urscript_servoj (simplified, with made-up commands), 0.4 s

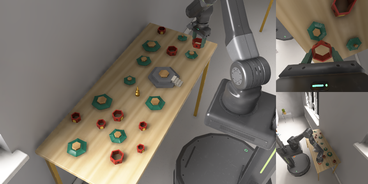R joints 45 58 83 0 40 -109, 389 -420 761, 0 0 -100, 90 -44 0, 59. Torso joints 441. Base. Camera 59 966 1852, 31 -60 -74, -89 -47 0
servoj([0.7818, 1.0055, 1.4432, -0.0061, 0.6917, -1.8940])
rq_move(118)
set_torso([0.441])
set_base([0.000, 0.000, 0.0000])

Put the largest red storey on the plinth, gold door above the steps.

servoj([0.6750, 0.9151, 1.5643, 0.0042, 0.6596, -1.2150])
rq_move(136)
set_base([0.000, 0.000, -0.0001])
